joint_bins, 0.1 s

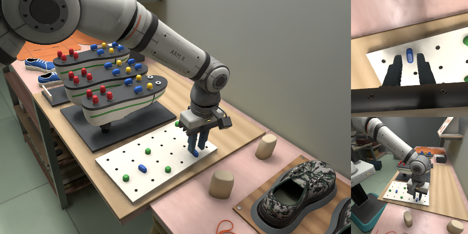R joints -8 52 72 0 57 -91, 720 89 57, -1 0 -100, -99 -16 1, 24. Torso joints 465. Camera 407 -384 558, 36 72 -59, 92 -39 9

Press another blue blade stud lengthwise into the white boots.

128 129 128 128 127 128 55 128
